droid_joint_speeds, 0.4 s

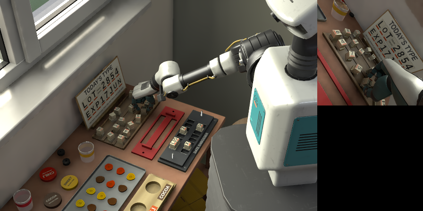R joints -23 52 77 38 -23 14, 297 -618 37, -3 -14 -99, 97 -23 0, 14, tips 15 26 124, 16 68 125, 6 43 74, -10 40 66, -21 39 60. Torso joints 411. Base. Camera 376 746 1275, -8 -74 -67, -99 11 -1

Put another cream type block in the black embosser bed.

[-0.01, 0.00, 0.01, -0.02, 0.00, 0.02, 0.85, 0.000, 0.000, 0.000, 0.000, 0.000, 0.000, 0.000, 0.000, 0.000, 0.000, 0.000, 0.000, 0.000, 0.000, 0.000, 0.000, 0.000, 0.000, 0.000]
